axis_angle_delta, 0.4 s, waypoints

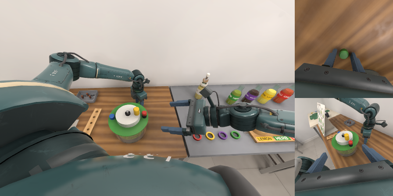R 342 114 1070, -19 87 -45, 98 22 1, 110. L 465 360 865, 0 -1 -100, -32 -95 0, 44. Base. Head 34 46. Camera 96 46 1412, 58 39 -72, 56 -83 0

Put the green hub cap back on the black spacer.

left position: 0.0 0.0 0.0; rotation: -0.09 -0.98 0.17 0.1; gripper: 0.4
base: 0.0 0.0 0.0
